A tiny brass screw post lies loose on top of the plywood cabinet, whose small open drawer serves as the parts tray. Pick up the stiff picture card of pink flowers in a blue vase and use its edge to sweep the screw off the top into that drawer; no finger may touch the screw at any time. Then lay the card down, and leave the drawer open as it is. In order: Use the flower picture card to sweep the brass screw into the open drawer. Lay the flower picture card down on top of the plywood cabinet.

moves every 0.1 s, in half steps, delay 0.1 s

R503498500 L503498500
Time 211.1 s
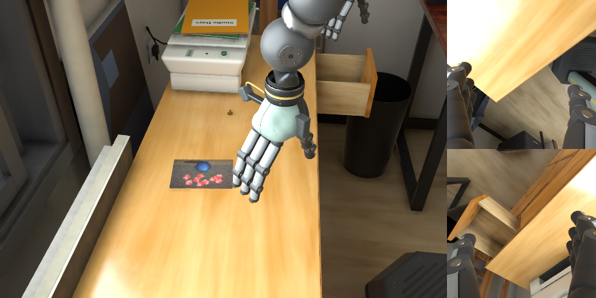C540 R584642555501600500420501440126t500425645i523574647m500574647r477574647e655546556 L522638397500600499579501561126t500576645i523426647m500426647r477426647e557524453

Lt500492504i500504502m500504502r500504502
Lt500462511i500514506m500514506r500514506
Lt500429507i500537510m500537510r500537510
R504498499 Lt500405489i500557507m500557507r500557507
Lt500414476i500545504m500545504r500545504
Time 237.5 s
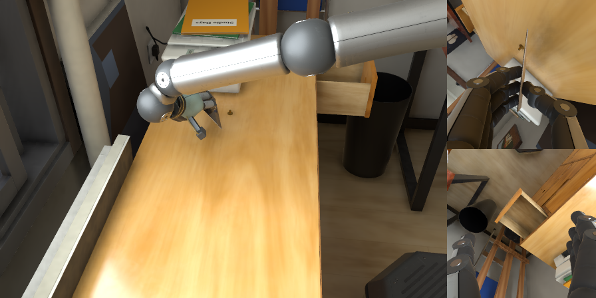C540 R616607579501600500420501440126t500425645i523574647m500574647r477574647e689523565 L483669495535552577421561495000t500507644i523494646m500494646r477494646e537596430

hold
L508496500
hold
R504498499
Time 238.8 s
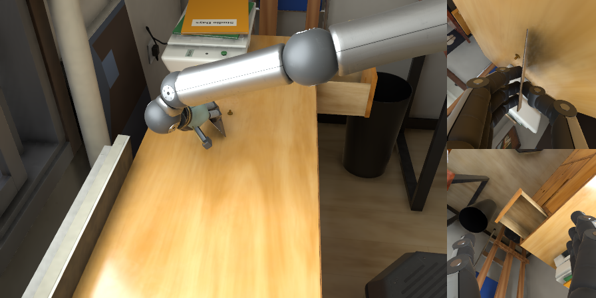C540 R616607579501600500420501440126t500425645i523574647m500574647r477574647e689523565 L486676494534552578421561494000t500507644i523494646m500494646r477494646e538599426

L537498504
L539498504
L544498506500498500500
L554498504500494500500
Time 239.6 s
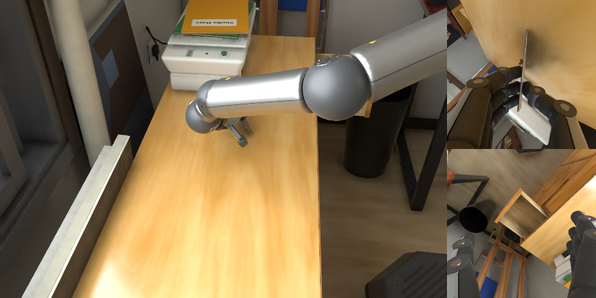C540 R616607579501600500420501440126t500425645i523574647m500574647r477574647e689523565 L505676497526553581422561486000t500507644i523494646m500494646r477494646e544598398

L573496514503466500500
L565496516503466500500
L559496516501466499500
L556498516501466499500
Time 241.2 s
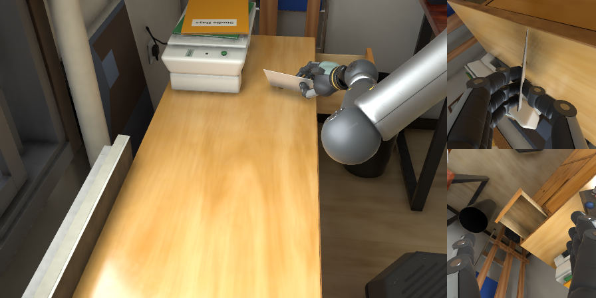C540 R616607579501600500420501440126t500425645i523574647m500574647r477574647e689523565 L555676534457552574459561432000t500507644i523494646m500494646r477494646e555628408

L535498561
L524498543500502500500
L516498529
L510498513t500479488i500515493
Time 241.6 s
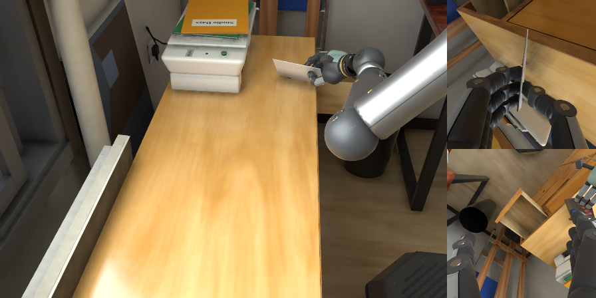C540 R616607579501600500420501440126t500425645i523574647m500574647r477574647e689523565 L562676548457553573458560432000t500507644i523494646m500494646r477494646e559637422

L506498503
hold
hold
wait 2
L500500497
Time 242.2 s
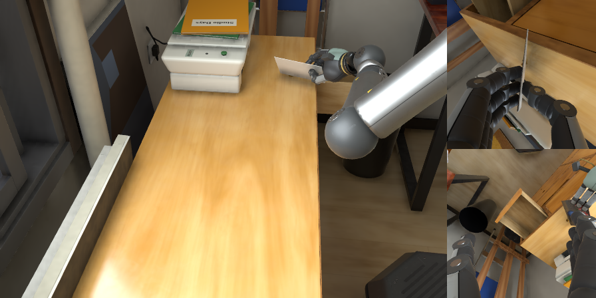C540 R616607579501600500420501440126t500425645i523574647m500574647r477574647e689523565 L563676550457552574458560432000t500507644i523494646m500494646r477494646e559638424

hold
L500498497
hold
hold
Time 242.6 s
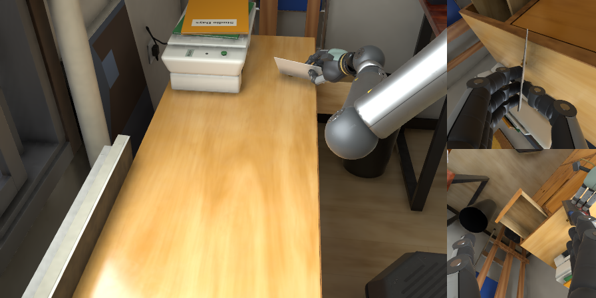C540 R616607579501600500420501440126t500425645i523574647m500574647r477574647e689523565 L562676550457552574458560432000t500507644i523494646m500494646r477494646e559638423

L507498510501500499500e498500513
L513498523501502499500
L521500537500504500500
L528500550500506500500
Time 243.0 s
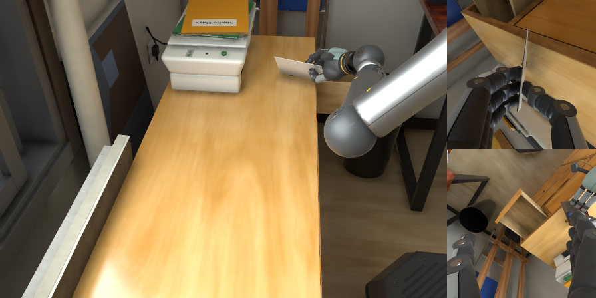C540 R616607579501600500420501440126t500425645i523574647m500574647r477574647e689523565 L563676552458552574458561433000t500507644i523494646m500494646r477494646e559638426

L538498566500510500500
L542496576500514500500
L540496575500520500500
L533498565500522500500
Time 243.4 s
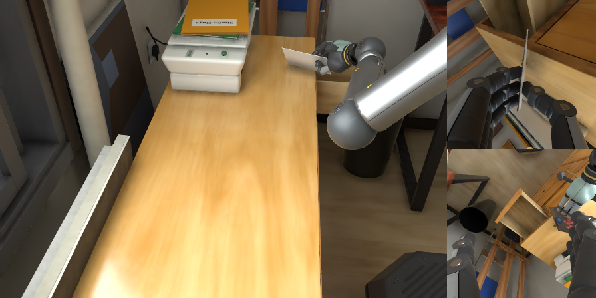C540 R616607579501600500420501440126t500425645i523574647m500574647r477574647e689523565 L570676566463552577453561436000t500507644i523494646m500494646r477494646e563642437

L530498552500522500500
L524498538500520500500
L520496530500520500500
L518496527501518499500
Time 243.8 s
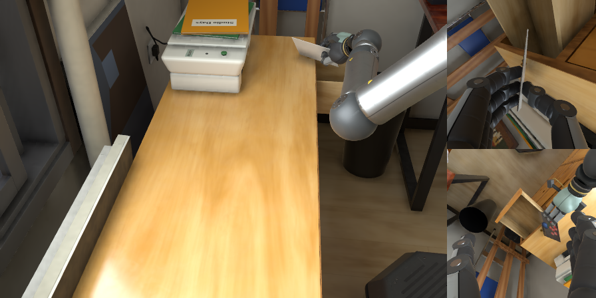C540 R616607579501600500420501440126t500425645i523574647m500574647r477574647e689523565 L577676579475552581444561444000t500507644i523494646m500494646r477494646e566643445

L518498525500516500500
L519498523500512500500
L523498522500506500500
L530498524
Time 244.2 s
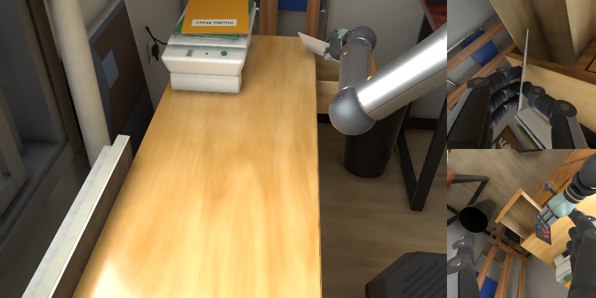C540 R616607579501600500420501440126t500425645i523574647m500574647r477574647e689523565 L581676584485552584438561451000t500507644i523494646m500494646r477494646e566642449

L528498521e510498529
L521496516
L511498509
hold
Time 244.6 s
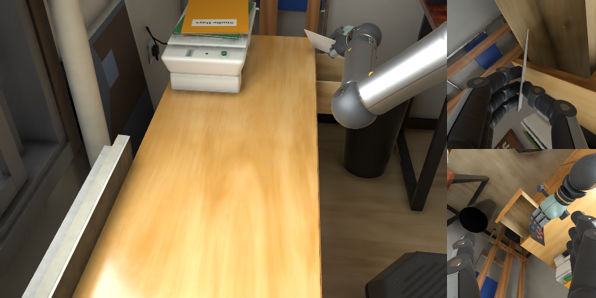C540 R616607579501600500420501440126t500425645i523574647m500574647r477574647e689523565 L586676589486552584438561451000t500507644i523494646m500494646r477494646e568642454

L501498499
hold
L503494497
L500484492504498499500
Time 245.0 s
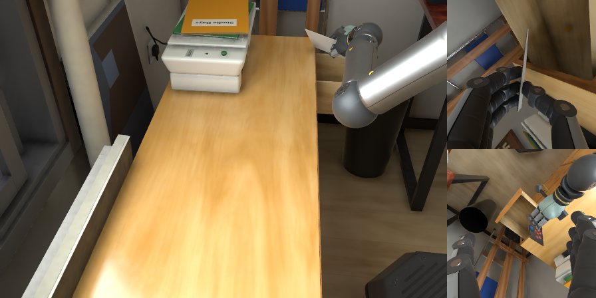C540 R616607579501600500420501440126t500425645i523574647m500574647r477574647e689523565 L586676590486552584438561451000t500507644i523494646m500494646r477494646e569642455

L496476484509494495500
L491474470519484491500
L486478456527476485500
L483488441535468481500
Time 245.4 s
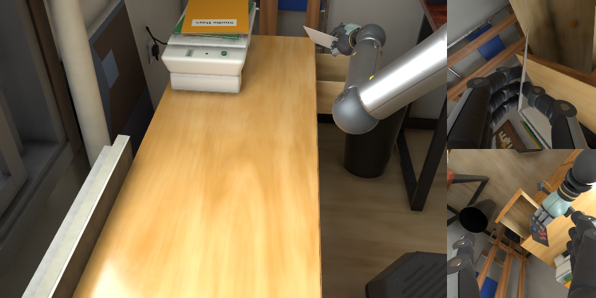C540 R616607579501600500420501440126t500425645i523574647m500574647r477574647e689523565 L585672586481545587445569453000t500507644i523494646m500494646r477494646e568643450

L481496430540462479500
L480508426543460476500
L478516427545460477500
L480526426545458477500
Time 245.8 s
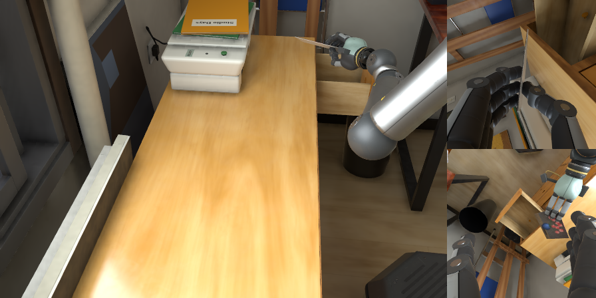C540 R616607579501600500420501440126t500425645i523574647m500574647r477574647e689523565 L580671572463523590470589465000t500507644i523494646m500494646r477494646e575651438

L480532429545458477500e577540483
L482542432542460477500
L485548440537464481500
L489550456529474487500
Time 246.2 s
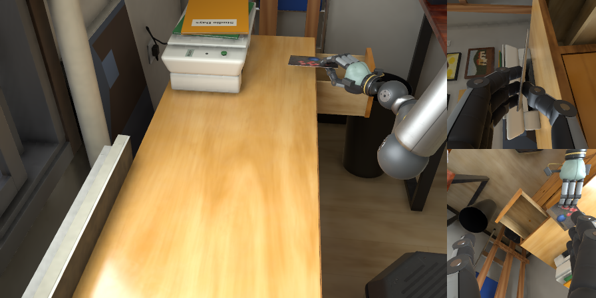C540 R616607579501600500420501440126t500425645i523574647m500574647r477574647e689523565 L575678557441505580493599489000t500507644i523494646m500494646r477494646e590659432

L495548472519484491500i500515492m500511495
L498538486509490495500
L500530494
L501522499
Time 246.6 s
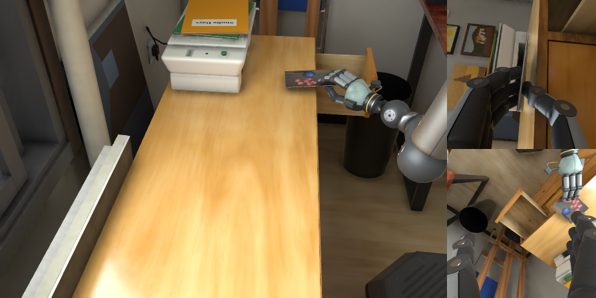C540 R616607579501600500420501440126t500425645i523574647m500574647r477574647e689523565 L574688552432500574500600500000t500507644i523494646m500494646r477494646e602663433

L501520499
L501512499
hold
hold
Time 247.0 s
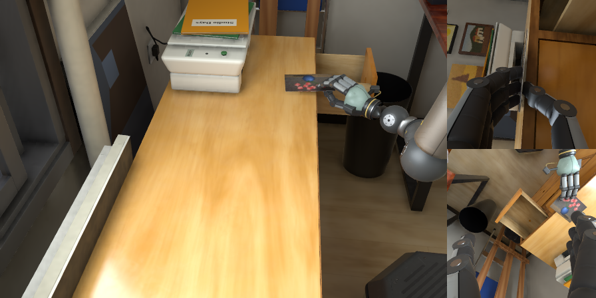C540 R616607579501600500420501440126t500425645i523574647m500574647r477574647e689523565 L574691552432500573500600500000t500507644i523494646m500494646r477494646e604663434

Lt500483491i500513494r500509496
Lt500490496i500504498m500501500r500499501
Lt500517507i500479506m500481507r500463507
Lt500545507i500454506m500449505r500428497
L501498499t500560502i500445502m500442500r500416482
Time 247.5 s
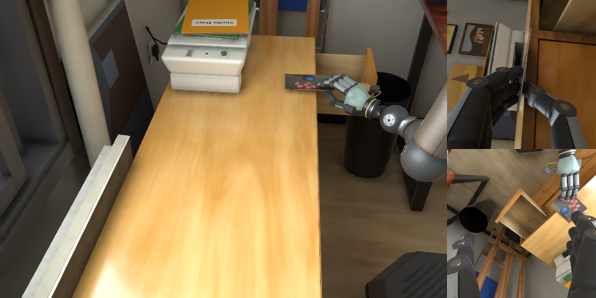C540 R616607579501600500420501440126t500425645i523574647m500574647r477574647e689523565 L574691552432500573500600500002t500509646i523491647m500489648r477485650e604663434

Lt500553495i500461498m500458496
Lt500530494i500474495m500475494
Lt500518494i500483495m500487496r500488491
Lr500493494
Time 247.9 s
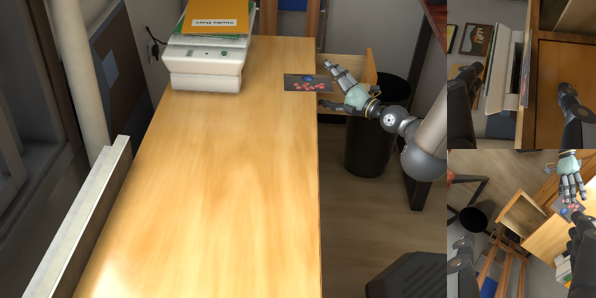C540 R616607579501600500420501440126t500425645i523574647m500574647r477574647e689523565 L574691552432500573500600500115t500566648i523437650m500433649r477404635e604663434

Lt500507498
Lr500498498
L501500499495498494500
L501502499488496487500
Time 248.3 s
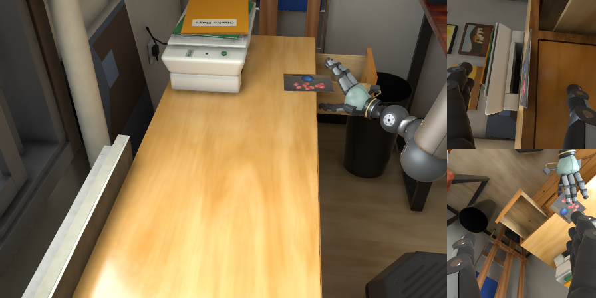C540 R616607579501600500420501440126t500425645i523574647m500574647r477574647e689523565 L574691552432500573500600500126t500575645i523427647m500426647r477398629e604663434

L502502496481492477500e494500497
L503504494474490469500
L504506496467488462500
L503508497463486455500
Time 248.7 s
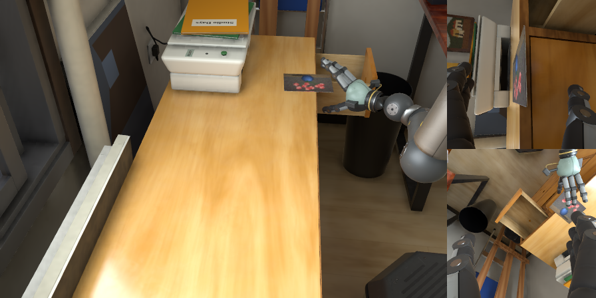C540 R616607579501600500420501440126t500425645i523574647m500574647r477574647e689523565 L574693551430520568516598487126t500576645i523426646m500426647r477398629e604663433

L504510496460484452500
L503510494460484452500e523496566
L504508496466488461500e515492571
L504508499473490468500e511490567
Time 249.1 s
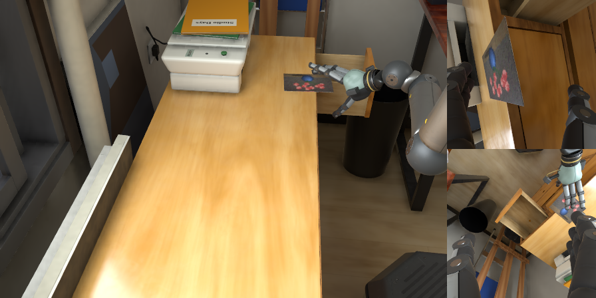C540 R616607579501600500420501440126t500425645i523574647m500574647r477574647e689523565 L575696550437560549549580465126t500576645i523426646m500426647r477398629e609663442

L504512499481492477500
L503514497489496486500
L500518497495498494500
L500518497
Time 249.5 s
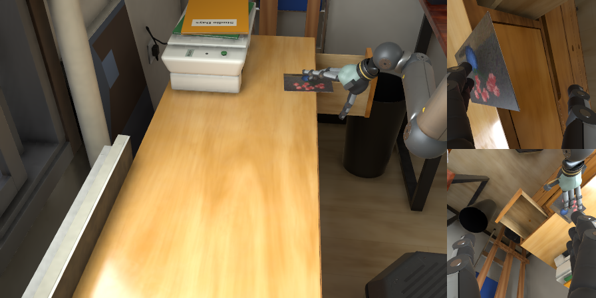C540 R616607579501600500420501440126t500425645i523574647m500574647r477574647e689523565 L576699550447577536564564457126t500576645i523426646m500426647r477397629e610662452

L500512497
hold
Li500502501m500502501
Lm500503501
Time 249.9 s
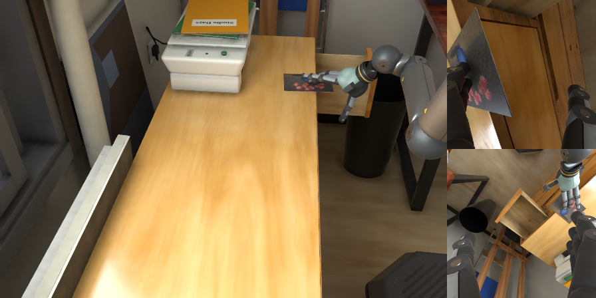C540 R616607579501600500420501440126t500425645i523574647m500574647r477574647e689523565 L576701550447577535564563457126t500576645i523424646m500424646r477397629e611662451

hold
L494502500i500503502m500504502
L489502500
L482502498i500504502m500505502
L476502501
